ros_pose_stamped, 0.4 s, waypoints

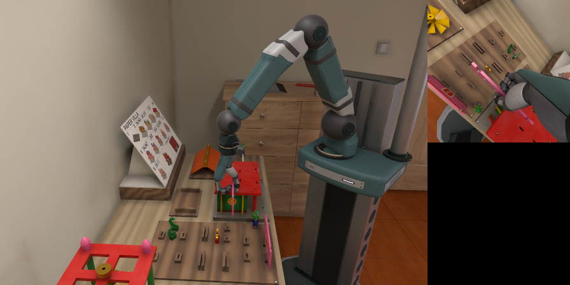R 405 -149 169, -43 42 -80, 57 -56 -60, 0, tips 19 57 116, 23 64 94, 5 67 99. Base. Camera 1067 432 745, -63 -66 -42, -72 69 -1
pose: {position: {x: 0.4046, y: -0.1495, z: 0.1692}, orientation: {x: -0.874, y: -0.368, z: 0.123, w: 0.293}}
gripper: {position: 0.0000}
thumb: {thumb_x: 0.0186, thumb_y: 0.0570, thumb_z: 0.1164}
index: {index_x: 0.0230, index_y: 0.0643, index_z: 0.0937}
middle: {middle_x: 0.0049, middle_y: 0.0667, middle_z: 0.0990}
base: {forward: 0.0000, left: 0.0000, turn_left: 0.000}

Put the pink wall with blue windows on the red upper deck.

pose: {position: {x: 0.3196, y: -0.2794, z: 0.1851}, orientation: {x: -0.874, y: -0.365, z: 0.125, w: 0.297}}
thumb: {thumb_x: 0.0198, thumb_y: 0.0662, thumb_z: 0.1109}
index: {index_x: 0.0229, index_y: 0.0635, index_z: 0.0941}
middle: {middle_x: 0.0049, middle_y: 0.0647, middle_z: 0.0989}
base: {forward: 0.0003, left: 0.0000, turn_left: 0.000}
